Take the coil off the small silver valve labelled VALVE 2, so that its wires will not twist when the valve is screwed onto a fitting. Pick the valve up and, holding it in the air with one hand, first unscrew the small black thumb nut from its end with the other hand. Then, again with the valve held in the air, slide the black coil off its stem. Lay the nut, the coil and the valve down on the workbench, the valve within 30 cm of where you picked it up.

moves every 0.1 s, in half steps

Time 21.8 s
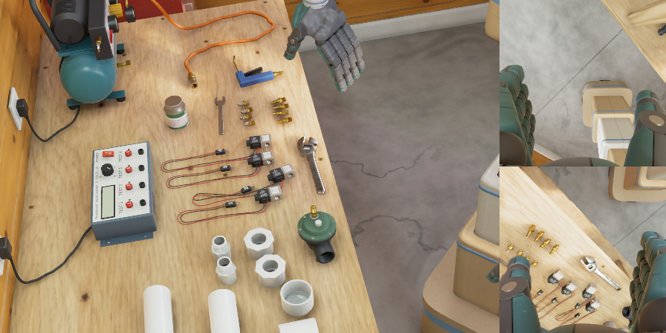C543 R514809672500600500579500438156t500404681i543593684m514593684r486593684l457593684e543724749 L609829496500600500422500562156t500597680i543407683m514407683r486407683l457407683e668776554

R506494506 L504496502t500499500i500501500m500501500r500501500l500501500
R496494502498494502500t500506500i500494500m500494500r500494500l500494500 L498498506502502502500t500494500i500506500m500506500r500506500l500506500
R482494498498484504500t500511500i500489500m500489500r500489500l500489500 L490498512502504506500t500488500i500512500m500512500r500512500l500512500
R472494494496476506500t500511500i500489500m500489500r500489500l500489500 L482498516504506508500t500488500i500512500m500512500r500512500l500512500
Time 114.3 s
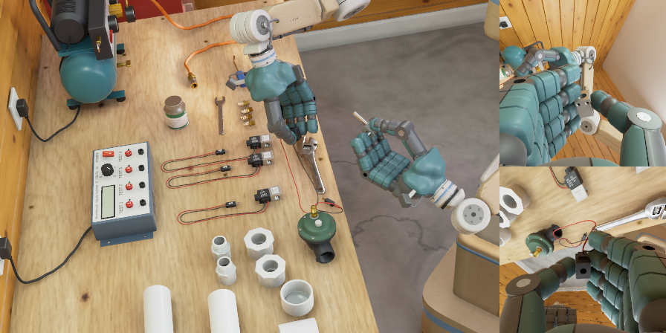C543 R493813613524593472541516590014t500479679i543518684m514518684r486518684l457518684e536771688 L538792581432457559548413492012t500524679i543486683m514486683r486486683l457486683e648783581

R476554524534564506500
R476552528534566508500
R478550528532566510500
R480552528530564512500
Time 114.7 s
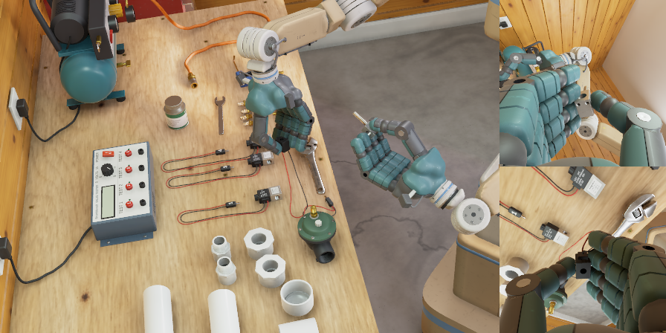C543 R486825619509599488580500560014t500479679i543518684m514518684r486518684l457518684e539776684 L538792581432457559548413492012t500524679i543486683m514486683r486486683l457486683e648783581

R484558526526558514500
R490570518516540510500
R498576508506518506500
R504572504
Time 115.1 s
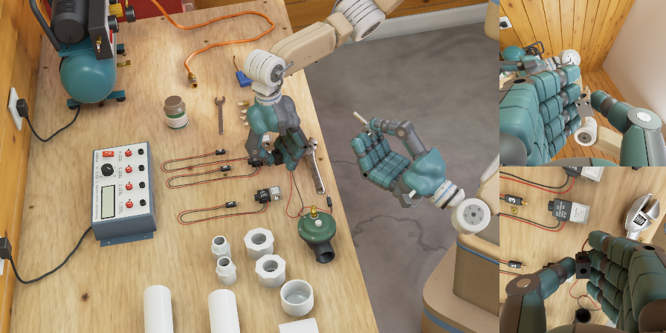C543 R483841623501600500594499533014t500479679i543518684m514518684r486518684l457518684e543781680 L538792581432457559548413492012t500524679i543486683m514486683r486486683l457486683e648783581

R506558502
R506540500500498502500
R506526500
R504512500
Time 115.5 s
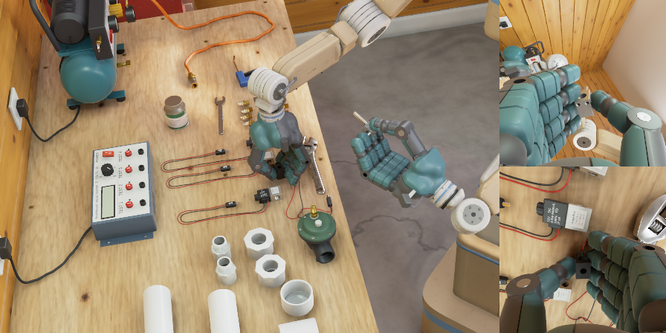C543 R483852623500600500594500534014t500479679i543518684m514518684r486518684l457518684e546784679 L538792581432457559548413492012t500524679i543486683m514486683r486486683l457486683e648783581

hold
hold
hold
R504500502
R504502502
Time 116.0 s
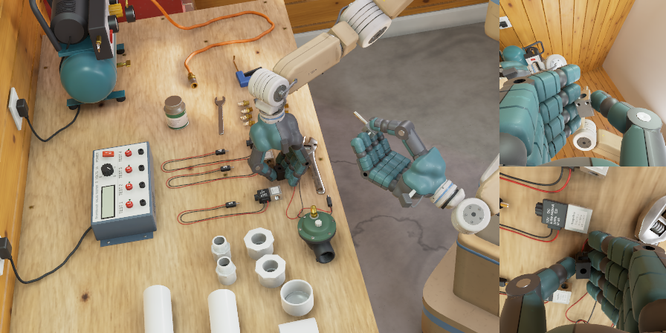C543 R483852623500600500594500534014t500479679i543518684m514518684r486518684l457518684e546784678 L538792581432457559548413492012t500524679i543486683m514486683r486486683l457486683e648783581

hold
hold
hold
Rt500534482i500484493m500484493r500484493l500484493
Rt500517493i500495497m500495497r500495497l500495497
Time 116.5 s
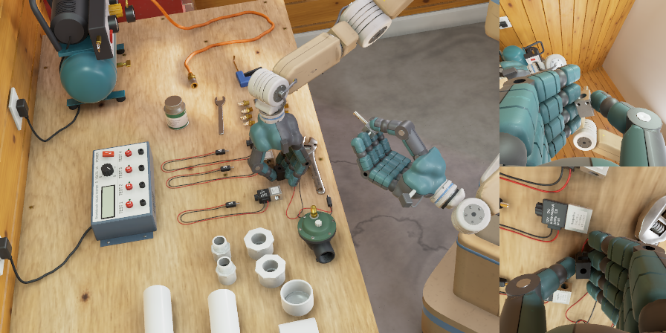C543 R483852623500600500594500534014t500479679i543518684m514518684r486518684l457518684e546784678 L538792582432457559548413492012t500524679i543486683m514486683r486486683l457486683e648783581

Rt500497499i500507499m500507499r500507499l500507499
R506502502t500489501i500511500m500510500r500510500l500511500
Rt500487501i500511500m500511500r500511500l500511500
Rt500487502i500510501m500510501l500510501
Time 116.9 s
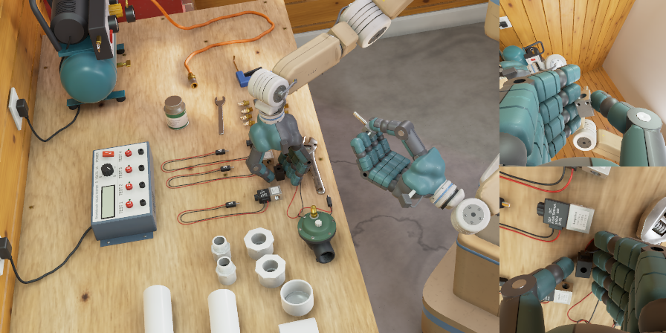C543 R483852623500600500594500534031t500471679i543528683m514528683r486528683l457528683e546784678 L538792581432457559548413492012t500524679i543486683m514486683r486486683l457486683e648783581

Rt500489501m500504500r500504500
Rt500491501i500505500m500501500r500501500l500502500
R506498502t500493501m500499500r500499500l500499500
R506492502
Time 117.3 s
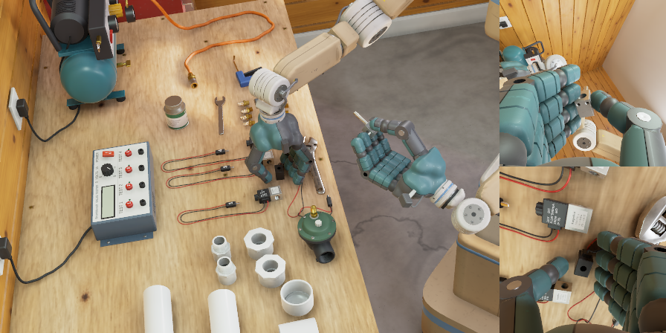C543 R483852623500600500594500534041t500464680i543530683m514530683r486530683l457530683e546784678 L538792581432457559548413492012t500524679i543486683m514486683r486486683l457486683e648783581

R504484502t500497501i500503500
R504476502t500501500
R504468500t500504500i500500501
R504466502t500505499i500499500
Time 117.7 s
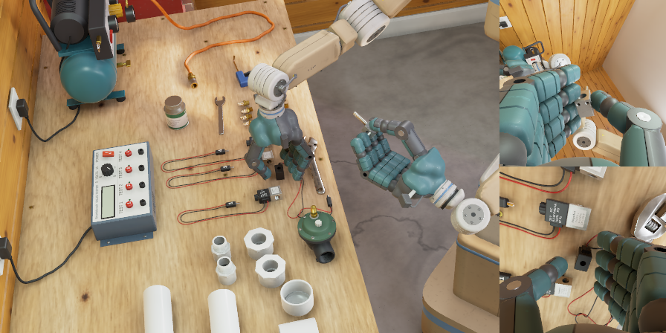C543 R483848623500600500594500534040t500464681i543530683m514530683r486530683l457530683e546784680 L538792581432457559548413492012t500524679i543486683m514486683r486486683l457486683e648783581

R504464500t500504500
R504464502
R504470500
hold
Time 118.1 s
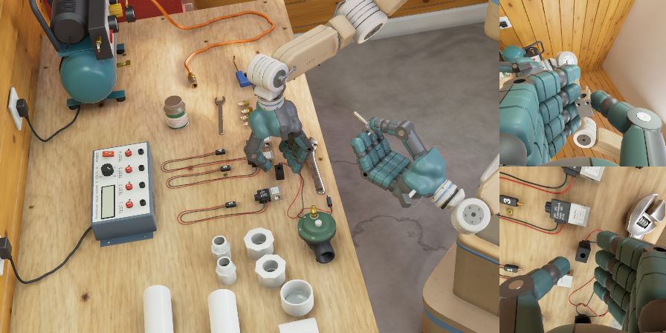C543 R483842623500600500594500534037t500467680i543530683m514530683r486530683l457530683e544782681 L538792581432457559548413492012t500524679i543486683m514486683r486486683l457486683e648783581

R504492500
hold
hold
R502468502t500498500i500502500m500502500r500502500l500502500 L506492506498500498500
R502438502498496504500 L500496506492498496500
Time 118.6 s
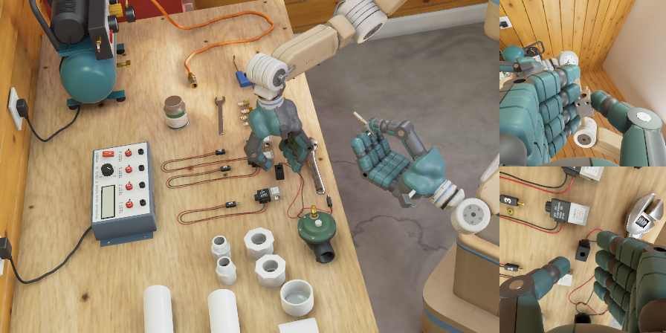C543 R483840623500600500594500534037t500467680i543530683m514530683r486530683l457530683e544782681 L537792581431458559547412493012t500524679i543486683m514486683r486486683l457486683e648783581

R502420500494488510500 L482506506480494492500
R506418502490480516500t500499500 L464516504470492484500t500477491i500512495m500513494r500518491l500512495
R510420502490474520500 L454520498462490480500t500479492i500511495r500517491l500511495
R520428502490472520500 L450522490458486480500t500475490i500512495m500514494r500519490l500512495
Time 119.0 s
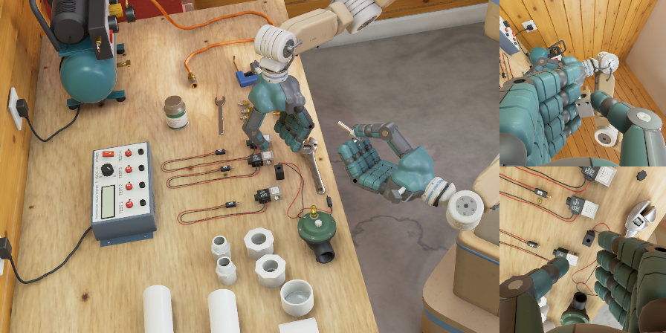C543 R483823623489599493588513546040t500466681i543531683m514531683r486531683l457531683e542780690 L529797581425478562538409514012t500524679i543486683m514486683r486486683l457486683e646780580

R532432502492470518500 L452522478456482482500t500471487i500514494m500515493r500520489l500514494
R542434498492466518500 L454518468456482484500t500467485i500515494m500517493r500521489l500515494
R548436474490466516500 L462510464458482488500
R552440444488468512500 L472502466464484492500
